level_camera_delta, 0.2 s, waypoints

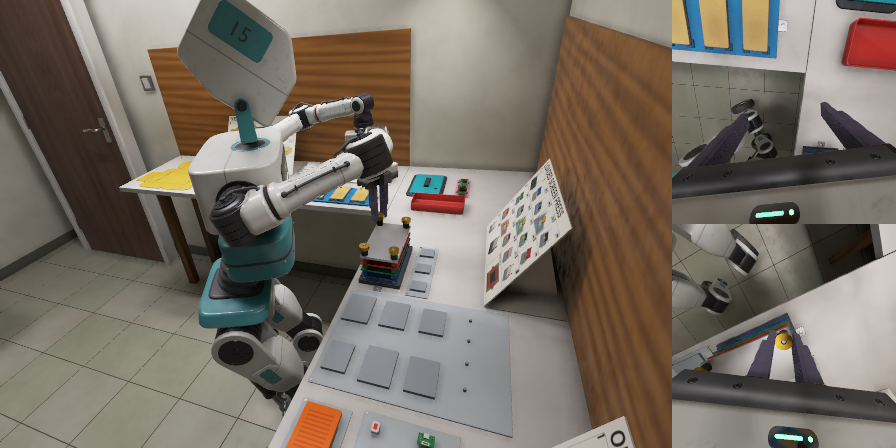R 87 584 1045, 0 100 0, 80 0 60, 27. L 63 536 1261, 0 100 0, 99 0 -13, 122. Base. Camera 1516, -5 50 86, 100 9 0

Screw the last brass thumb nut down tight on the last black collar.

R500500498500552500488 L500500500 B500500500
